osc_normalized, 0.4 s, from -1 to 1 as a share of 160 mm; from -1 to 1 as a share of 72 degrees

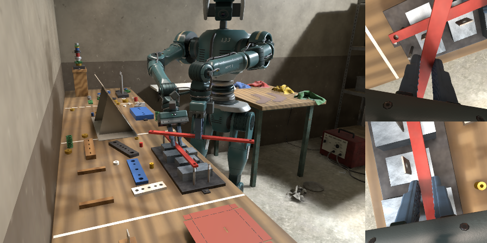R 605 103 948, 27 38 -88, 82 -58 0, 18. L 649 225 1023, 0 0 -100, -94 -33 0, 18. Base. Camera 1417 662 1344, -80 -52 -30, -55 83 1

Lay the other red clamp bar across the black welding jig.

[-0.001, -0.002, -0.034, 0.000, 0.000, 0.000, 1.00, 0.000, 0.000, 0.000, 0.000, 0.000, 0.000, 1.00, 0.000, 0.000, 0.000]
